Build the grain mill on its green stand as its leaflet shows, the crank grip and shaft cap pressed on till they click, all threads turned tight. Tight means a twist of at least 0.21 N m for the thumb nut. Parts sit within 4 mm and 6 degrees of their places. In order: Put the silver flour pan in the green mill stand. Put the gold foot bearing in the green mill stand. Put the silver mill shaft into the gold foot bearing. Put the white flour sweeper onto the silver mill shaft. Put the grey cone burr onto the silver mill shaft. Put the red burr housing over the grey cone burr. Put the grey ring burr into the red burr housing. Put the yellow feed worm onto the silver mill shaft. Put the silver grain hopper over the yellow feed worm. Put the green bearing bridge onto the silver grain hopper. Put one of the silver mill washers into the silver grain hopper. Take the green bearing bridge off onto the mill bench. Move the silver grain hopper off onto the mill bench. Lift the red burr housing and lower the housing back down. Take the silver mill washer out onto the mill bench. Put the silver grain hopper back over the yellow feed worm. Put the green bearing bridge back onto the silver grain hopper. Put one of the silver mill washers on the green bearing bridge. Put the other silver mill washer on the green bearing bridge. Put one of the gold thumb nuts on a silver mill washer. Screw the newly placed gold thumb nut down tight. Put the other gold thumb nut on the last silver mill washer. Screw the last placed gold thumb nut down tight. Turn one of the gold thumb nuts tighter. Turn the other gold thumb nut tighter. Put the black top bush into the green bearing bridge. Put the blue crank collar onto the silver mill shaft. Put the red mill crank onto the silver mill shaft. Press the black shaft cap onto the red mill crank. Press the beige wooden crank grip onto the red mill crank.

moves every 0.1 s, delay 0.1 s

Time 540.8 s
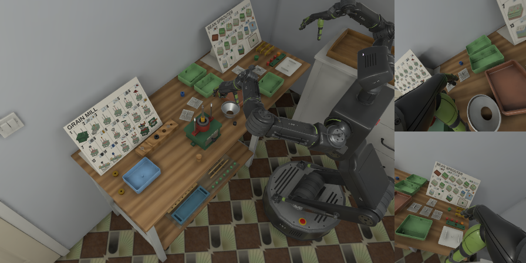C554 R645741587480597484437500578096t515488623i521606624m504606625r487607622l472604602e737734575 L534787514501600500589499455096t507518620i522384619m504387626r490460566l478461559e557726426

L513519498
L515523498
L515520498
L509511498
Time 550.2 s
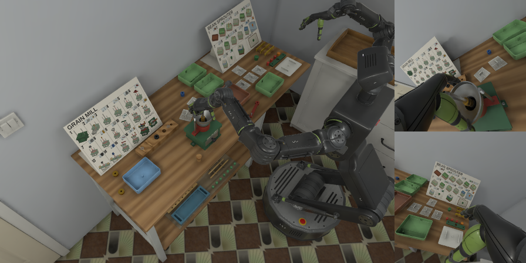C554 R645741586480597484437500578096t515488623i521606624m504606625r487607622l472604602e737734576 L502777477500600499589499455096t514513623i524395624m507396626r490457556l478458551e559731398

Lt500497501
hold
Lt501497501
hold
L501497500
L501493500
L501489499
L501486499
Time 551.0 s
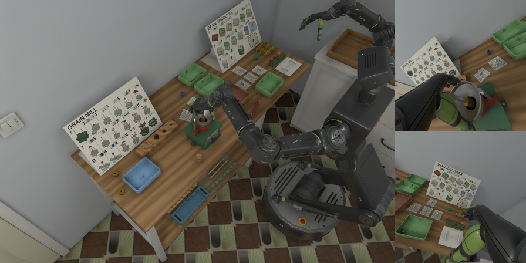C554 R645741586480597484437500578096t515488623i521606624m504606625r487607622l472604602e737734576 L502776478500600499589499455096t514511623i524395624m507396626r490457556l478458551e559731398

L501486499t499500500
L501488499t500502500i500497499m500498500r500500503l500501504
L501492499r500501503l500501503
Li500499500r500502507l501502505
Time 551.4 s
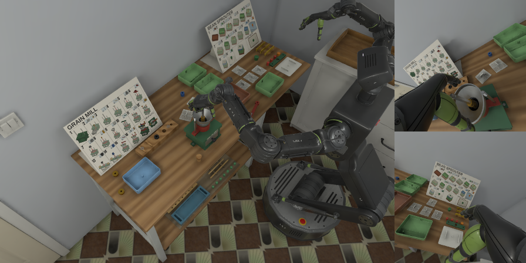C554 R645741586480597484437500578096t515488623i521606624m504606625r487607622l472604602e737734576 L503771477500600499589499455096t514511623i524395624m507396626r490458556l478459552e560730399

Lr500501503l500500503
Lt501500500r500500502l500499503
Lr500500502l500500502
L501491500t500485501i500512501m500511499r500501504l501501503
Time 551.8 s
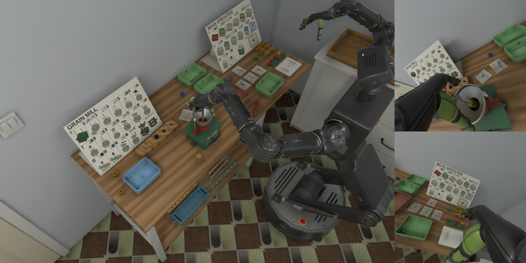C554 R645741586480597484437500578096t515488623i521606624m504606625r487607622l472604602e737734576 L503771477500600499589499455096t515512623i524394624m507394626r490459562l478460556e560729399

L501478500r500501504
L501468499500501500500t500488501i500512500m500511500e503487504
L502464499500503500500t500494501i500511500m500512500e504485504
L505469500500507500500t500499498i500512500m500512500
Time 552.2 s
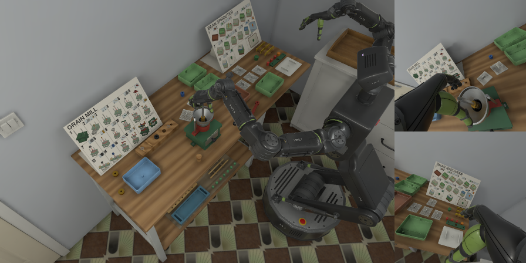C554 R645741586480597484437500578096t515488623i521606624m504606625r487607622l472604602e737734576 L502763477500600499589499454076t515498626i524407625m507406625r490460566l479461559e560726400

L507479500500511500500t500499498i500512500m500512500
L508490499500514500500t500492499i500512500m500512500
L509497499500517500500t500489500i500505500m500511500
L509500499500518500500t500488500i500505500m500505500
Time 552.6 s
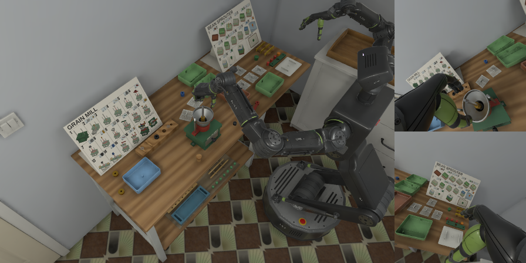C554 R645741586480597484437500578096t515488623i521606624m504606625r487607622l472604602e737734576 L505754478500600499583499444060t515495624i524421625m507419625r490460566l479461559e561724400

L510501500500518500500t500494500i500501500m499500500
L510500500501518500500t501492499i499507499m500505499r500500499l500500499
L510500500501518500500t500497500i500502500m500502500r500499500l500501500
L510501500500518500500t500497500i500502500m500502500
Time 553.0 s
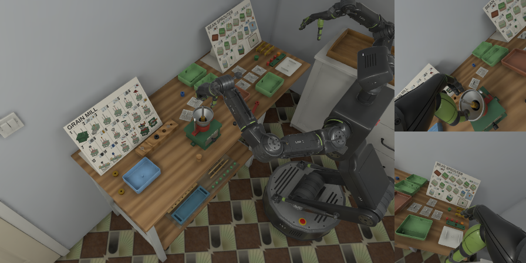C554 R645741586480597484437500578096t515488623i521606624m504606625r487607622l472604602e737734576 L509754478500600499562499422039t515482624i523428625m506427625r490460566l478461559e561727397

L510501500500518499500t501483497i500508499m500507498r500500498l501500499e500502499
L510501499500518499500t500499500i500499500m500499500r500501500l501500500
L510500499500518500500r500500501
L510500500500518500500r500500501l500500501
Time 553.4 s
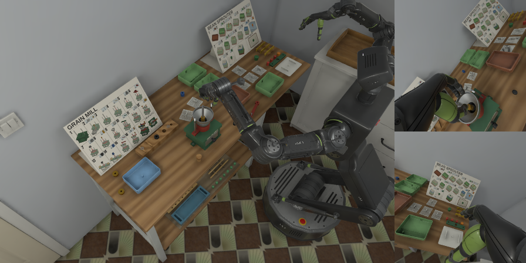C554 R645741586480597484437500578096t515488623i521606624m504606625r487607622l472604602e737734576 L513755478500600499538499408022t516470623i523433625m506433624r490460565l479461559e561729396

L510500500500518500500
L510501500500518500500
L511500500500518500500
L510500500500518500500
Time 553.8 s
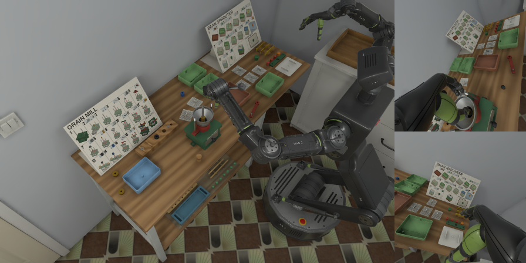C554 R645741586480597484437500578096t515488623i521606624m504606625r487607622l472604602e737734576 L517755478499600499512499401035t515478624i523428625m506428625r490460566l479461560e560731398

L510500500500518500500
L510501500500518499500e498499508
L510501500500518499500e498497509
L510501499500518500500
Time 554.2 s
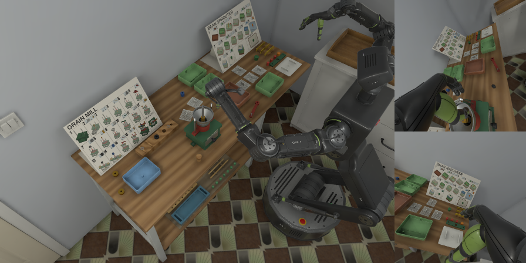C554 R645741586480597484437500578096t515488623i521606624m504606625r487607622l472604602e737734576 L521756479499600499488499401035t515478624i523428625m506428625r490460566l479461560e559731401

L510501500500518500500
L510500500500518500500
L510500500500518500500
L510501500500518500500
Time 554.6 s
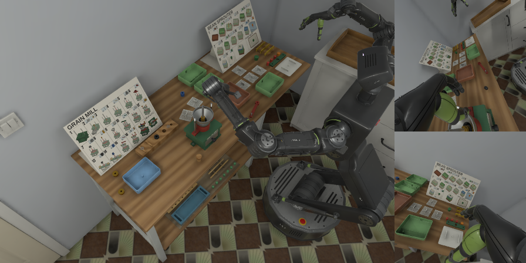C554 R645741586480597484437500578096t515488623i521606624m504606625r487607622l472604602e737734576 L525757479499600499461499408035t515478624i523428625m506428625r490460566l479461560e558731405

L510501499500518500500
L510500500500518499500
L510500500500518499500
L510501500499518500500e499497513
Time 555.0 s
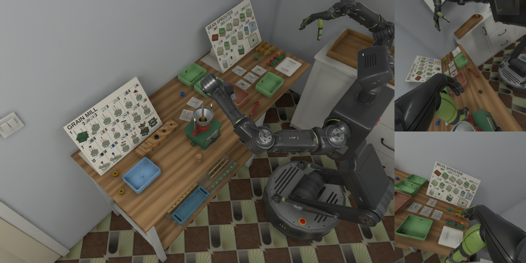C554 R645741586480597484437500578096t515488623i521606624m504606625r487607622l472604602e737734576 L529758479500600500435500424035t515478624i523428625m506428625r490460566l479461560e556732410

L510501500499518500500e500496513
L510500500500518500500
L510500499500517500500
L509501499500515500500
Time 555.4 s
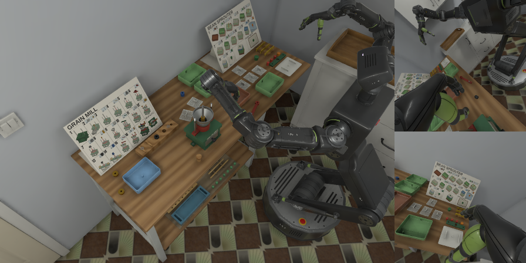C554 R645742587480597484437500578096t515488623i521606624m504606625r487607622l472604602e737734576 L533758479500600500417500445035t515478624i523428625m506428625r490460566l479461560e556731415

L507501499500513500500
L505500500500509500500
hold
hold
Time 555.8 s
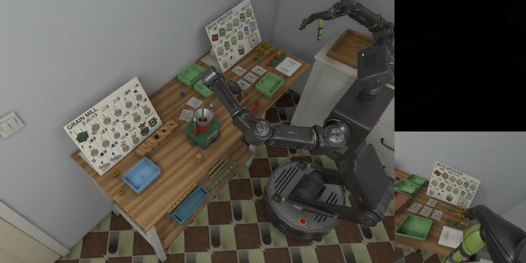C554 R645741586480597484437500578096t515488623i521606624m504606625r487607622l472604602e737734576 L536759480500600500408500461035t515478624i523428625m506428625r490460566l479461560e556731419

L500499498500500500500
hold
hold
hold
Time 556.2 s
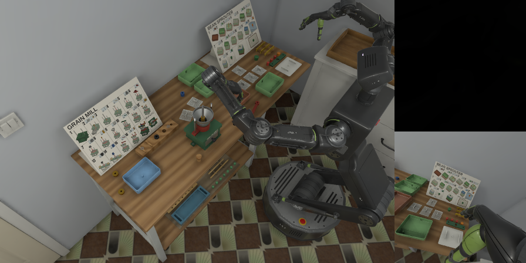C554 R645741586480597484437500578096t515488623i521606624m504606625r487607622l472604602e737734576 L536759480500600500407500463035t515478624i523428625m506428625r490460566l479461560e556731419

B500500499
B502499493
B505499481
L501499501 B508498466
B510496454
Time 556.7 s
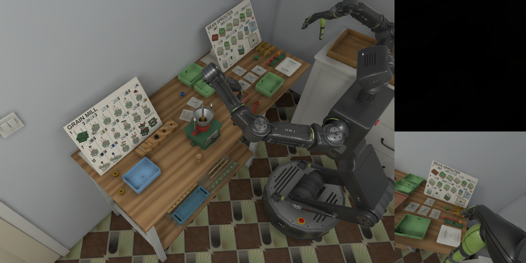C554 R650741588480597485440500580096t515488623i521606624m504606625r487607622l472604602e739734575 L536759486500600500406500466035t515478624i523428625m506428625r490460566l479461560e554731423

B513495443
B515495435
B516494429
B516494427
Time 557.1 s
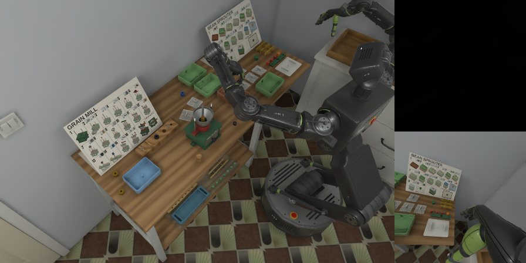C554 R671741597477597488456500590096t515488623i521606624m504606625r487607622l472604602e755734568 L541759516500600500401500484035t515478624i523428625m506428625r490460566l479461560e547731449

B516494427
B516494430
B515494437
B513495445
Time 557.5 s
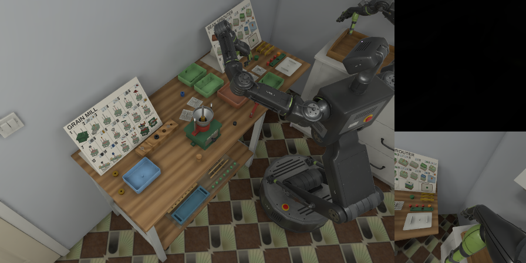C554 R698741602475597494476500597096t515488623i521606624m504606625r487607622l472604602e774734554 L554759551500600500400500505035t515478624i523428625m506428625r490460566l479461560e546731484

B510496454
B507498468
B504499482
B502500491
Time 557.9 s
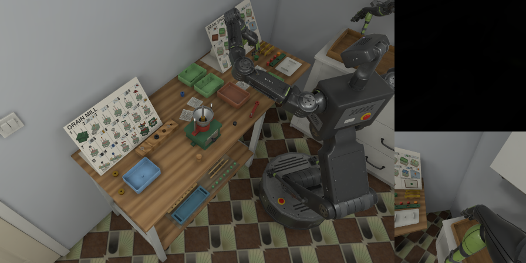C554 R714742602474597497488500599096t515488623i521606624m504606625r487607622l472604602e785734544 L565759569499600500402500518035t515478624i523428625m506428625r490460566l479461560e548731506

B502501489
B505501478
B508502463
B511503451
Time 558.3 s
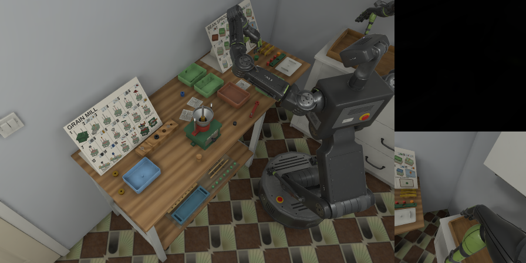C554 R718741600475597498492500600096t515488623i521606624m504606625r487607622l472604602e787734540 L567759573500600500402500521035t515478624i523428625m506428625r490460566l479461560e549731513

B514503441
B516503434
B517504428
B517504426
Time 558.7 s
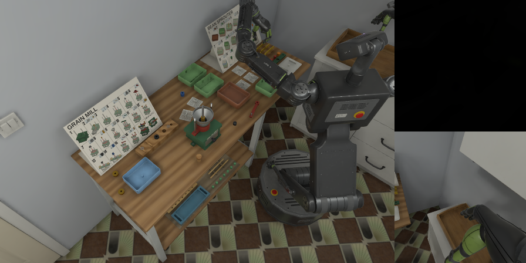C554 R736741596475597502509500600096t515488623i521606624m504606625r487607622l472604602e794734525 L583759596500600500407500538035t515478624i523428625m506428625r490460566l479461560e555731539

B516504427
B515503432
B515503437
B513503445
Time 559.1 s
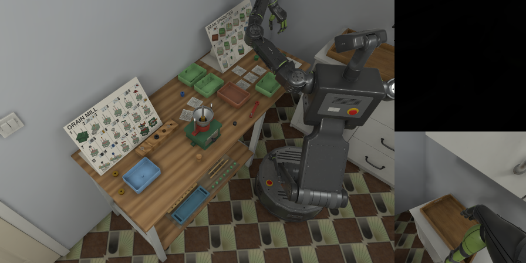C554 R760741584476597508533500594096t515488623i521606624m504606625r487607622l472604602e798734503 L611759621500600500419500559035t515478624i523428625m506428625r490460566l479461560e568731569

B510503456
B507502469
B504501484
hold
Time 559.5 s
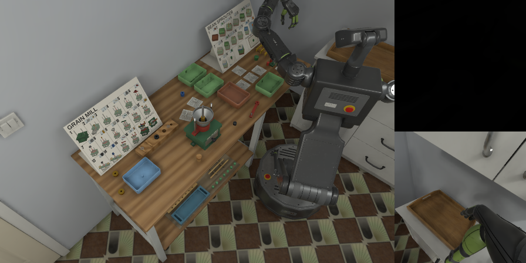C554 R770741577477597511544500590096t515488623i521606624m504606625r487607622l472604602e799734489 L627759631499600500427500569035t515478624i523428625m506428625r490460566l479461560e580731587

hold
hold
hold
hold
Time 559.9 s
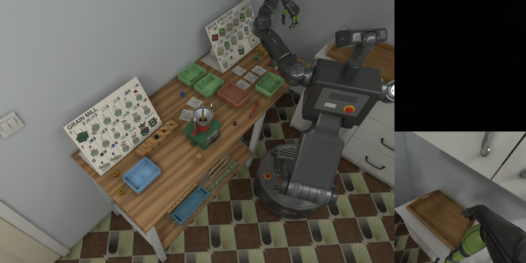C554 R770741576477597511545500590096t515488623i521606624m504606625r487607622l472604602e799734488 L628759630500600500427500569035t515478624i523428625m506428625r490460566l479461560e580731587

L500512499
L500527498
L500539498
L500546498e490520499
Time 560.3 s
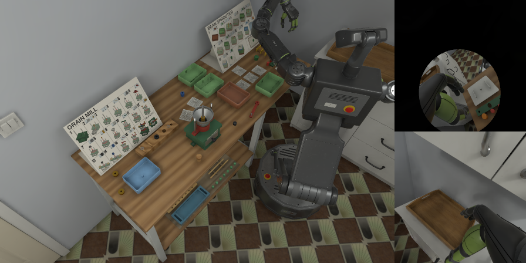C554 R770741576477597511544500590096t515488623i521606624m504606625r487607622l472604602e799734489 L628767630499600500427500569035t515478624i523428625m506428625r490460566l479461560e579734587

L500550498e490518497
L501551498
L501551498
L501549498
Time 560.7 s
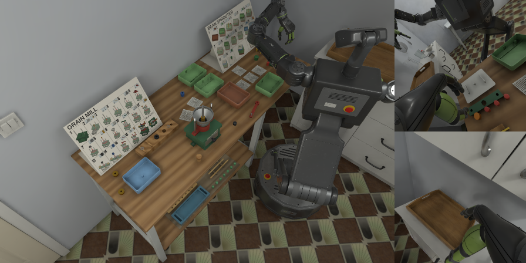C554 R770741576477597511544500590096t515488623i521606624m504606625r487607622l472604602e799734488 L628789630499600500427500569035t515478624i523428625m506428625r490460566l479461560e575743587

L501541499
L500531499e502510500
L500517499
hold
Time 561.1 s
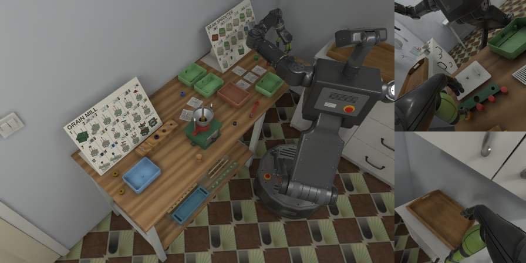C554 R770741576477597511545500590096t515488623i521606624m504606625r487607622l472604602e799734488 L628805629499600500427500569035t515478624i523428625m506428625r490460566l479461560e575750587

hold
hold
L500506499
L500513499
L499515498
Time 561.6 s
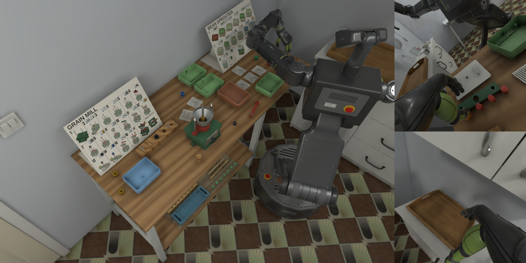C554 R770741576477597511544500590096t515488623i521606624m504606625r487607622l472604602e799734488 L629807629500600500427499569035t515478624i523428625m506428625r490460566l479461560e575751587

L499513499
L500512499
L500509499
L500507499
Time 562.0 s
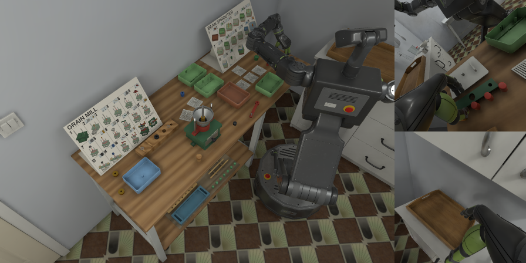C554 R770741576477597511545500590096t515488623i521606624m504606625r487607622l472604602e799734488 L629814629499600500427500569035t515478624i523428625m506428625r490460566l479461560e575754587

L500507499
L500507500
L499505500
L499502499
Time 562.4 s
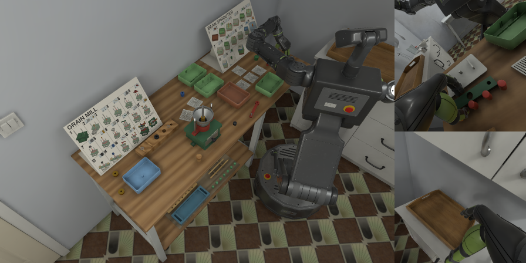C554 R770741576477597511544500590096t515488623i521606624m504606625r487607622l472604602e799734488 L629817629499600500427499569035t515478624i523428625m506429625r490460566l479461560e575756587

hold
Lm500498501
hold
Lt500495500i500504500m500503501
hold
Li500505500m500504500
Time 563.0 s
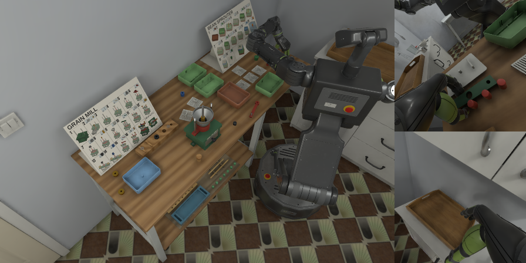C554 R770741576477597511544500590096t515488623i521606624m504606625r487607622l472604602e799734489 L628818629500600500427500569033t515477624i523429625m506430625r490460566l479461560e575756587

Lt500496500i500505500m500499500
Li500499500m500499500
Li500502499m500502499
Lt501491497i499506498m500506498r500500498l500499498
Lt501484495i499510497m500510497r500500497l501500497
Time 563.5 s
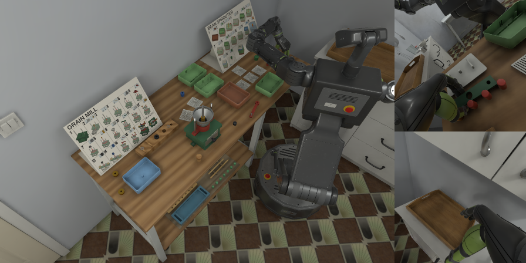C554 R770741576477597511545500590096t515488623i521606624m504606625r487607622l472604602e799734489 L629818629500600500427500569025t515472624i524433625m506433625r490460566l478461559e575756587

Lt502482495i499510498r500500497l501500497
Li499510498m499510497r500500497l501499497
Lt502483495r500500497l501499498
Lr500500497l500500498
Lm500509497r500500497l500500498
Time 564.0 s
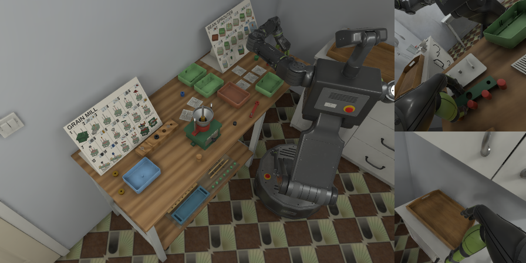C554 R770741576477597511544500590096t515488623i521606624m504606625r487607622l472604602e799734489 L629818629500600500427500569023t515472624i524434625m506434625r490460561l479460555e575756587

Lt501485496i499508498m500507498l500500498
Lt501489497i499506498m500506498r500499497l500499498
Lt501492498i499505499m500504499l500499498
L500501499t501494499i499504499m500503499
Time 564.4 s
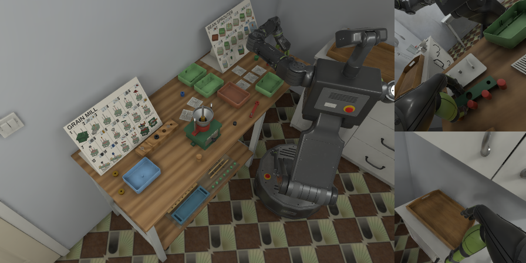C554 R770741576477597511544500590096t515488623i521606624m504606625r487607622l472604602e799734489 L629818629500600500427500569023t515472624i524434625m506433625r490460558l479460553e575756587

Lt500496499i500503499r500498499l500499499
L499502500t500496499m500502499r499498500l500500501
Lt500497499i500502500m500501500r500499501
Lr500500502l501501502
Lt500498500r500501502l501501502
Li500502500r500501502
L499503499500500500500r500501502l500500502
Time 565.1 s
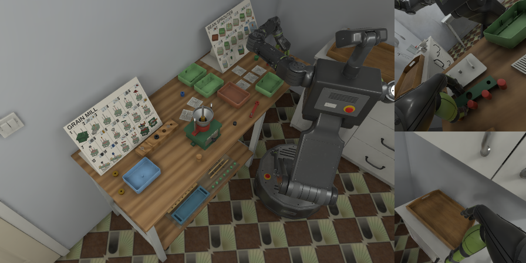C554 R770741576477597511544500590096t515488623i521606624m504606625r487607622l472604602e799734489 L629818629500600500427500569025t515473624i524433626m506433625r490458559l479460554e576756587

Lt500496499r500500502
Lt501489497i499505498m500505498
Lt502482494i499509497m500508497r500500499l500500499
Lt502480494i498510497m500509497r500500497l500499498
Lt502480494i499510497m499510497
L499502499r500499497l501499498
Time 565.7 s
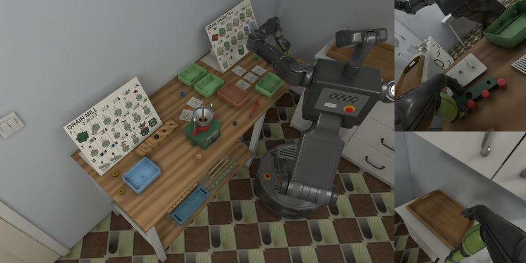C554 R770741576477597511544500590096t515488623i521606624m504606625r487607622l472604602e799734489 L629818629500600500427500569023t515472624i524434625m507434625r490459560l478459554e575756587

Ll500499498
hold
L500499499
L500497499
L500494499m500509497r499499499
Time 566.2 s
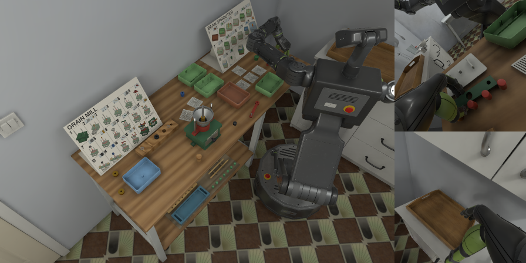C554 R770741576477597511544500590096t515488623i521606624m504606625r487607622l472604602e799734489 L629818629500600500427500569023t515472624i524434625m506434625r490458557l478458551e575756587

L500492498
L500494498
L500497499
hold
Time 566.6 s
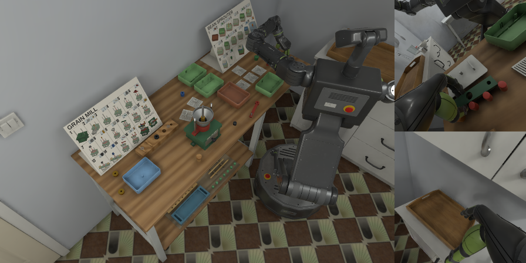C554 R770741576477597511544500590096t515488623i521606624m504606625r487607622l472604602e799734488 L629816629500600500427500569023t515472624i524434625m506434625r490457556l478458551e575755587

L500498500
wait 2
L501495498e500495500
L502490496
L504484495
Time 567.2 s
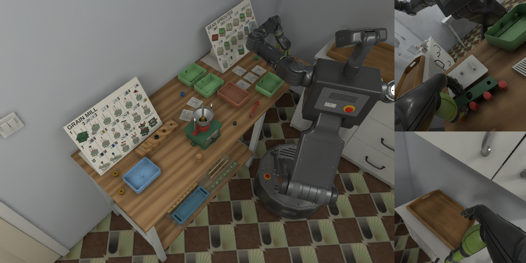C554 R770741576477597511544500590096t515488623i521606624m504606625r487607622l472604602e799734488 L629816629500600500427500569023t515472624i524434625m506434625r489457556l478458551e575755587

L506481493
L507478493500498500500
L508476492499495500500
L508477494499490500500
